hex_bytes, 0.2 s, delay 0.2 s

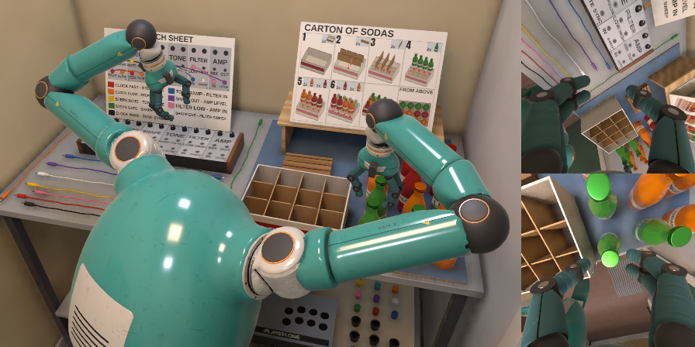R 252 756 843, 5 100 9, 88 0 -48, 49, tips 0 -34 146, 12 33 147, -12 32 147. L -242 677 1128, 21 96 19, 69 -28 67, 49, tips 0 34 145, 12 -32 147, -12 -33 146. Base. Camera 955, -1 63 78, 100 2 0

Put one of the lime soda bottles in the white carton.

7F480089C800800800E9A8008658008007A08008007AA8008008008008008008009B2800800800800800800800800800800800800
